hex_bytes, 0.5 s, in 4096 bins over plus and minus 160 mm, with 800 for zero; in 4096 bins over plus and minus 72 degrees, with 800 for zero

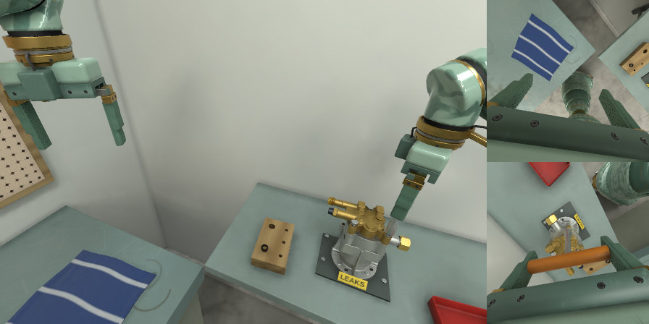R 311 288 327, 0 100 0, -70 0 -72, 104. L -269 171 340, 0 100 0, 99 0 11, 110. Base. Camera 1410, 0 54 84, 100 0 0

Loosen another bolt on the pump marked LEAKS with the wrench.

800805830800801808271800800800800800800000800800800
